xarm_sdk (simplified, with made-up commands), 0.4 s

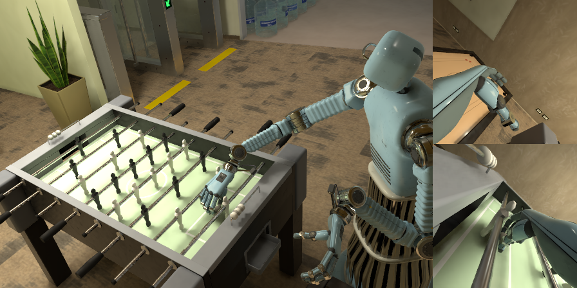R 704 -147 193, 9 1 -100, 73 68 7, 27, tips 17 68 126, 25 113 128, 6 109 127, -11 106 122, -27 108 106. L 486 316 401, 95 -15 -29, -10 -98 16, 108, tips 16 -23 126, 25 -155 127, 7 -155 127, -11 -156 122, -28 -156 103. Camera 718 1066 1393, -3 -81 -59, -99 12 -12
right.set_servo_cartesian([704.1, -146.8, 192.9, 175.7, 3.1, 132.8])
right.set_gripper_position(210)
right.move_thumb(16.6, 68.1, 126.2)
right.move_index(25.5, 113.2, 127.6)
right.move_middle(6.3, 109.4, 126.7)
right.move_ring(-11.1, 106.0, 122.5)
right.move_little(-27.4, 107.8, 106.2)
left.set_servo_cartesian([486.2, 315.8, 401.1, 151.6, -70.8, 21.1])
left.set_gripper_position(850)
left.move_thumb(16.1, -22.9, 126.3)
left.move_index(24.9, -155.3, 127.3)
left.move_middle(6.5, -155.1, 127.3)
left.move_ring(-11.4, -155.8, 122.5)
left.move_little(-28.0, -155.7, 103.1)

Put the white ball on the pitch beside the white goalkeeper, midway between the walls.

right.set_servo_cartesian([704.7, -147.0, 182.2, 175.8, 3.3, 132.7])
right.set_gripper_position(94)
right.move_thumb(17.7, 75.8, 125.1)
right.move_index(24.0, 103.4, 125.8)
right.move_middle(6.3, 107.7, 126.2)
right.move_ring(-11.1, 105.8, 122.4)
right.move_little(-27.5, 108.3, 106.9)
left.set_servo_cartesian([486.0, 315.6, 401.2, 151.5, -70.9, 21.1])
